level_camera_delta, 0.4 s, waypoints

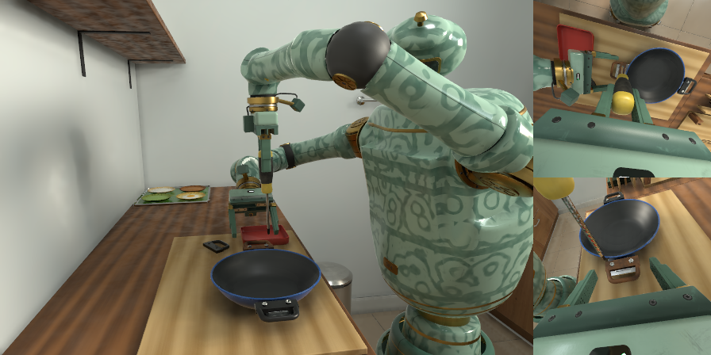R -31 291 817, 14 57 -81, -99 1 -16, 92. L -5 125 787, 2 100 2, 14 2 -99, 29. Base. Camera 384, 0 19 98, 100 1 0

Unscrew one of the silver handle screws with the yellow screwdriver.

R502503496500500500496 L498501499500500500471 B500500500
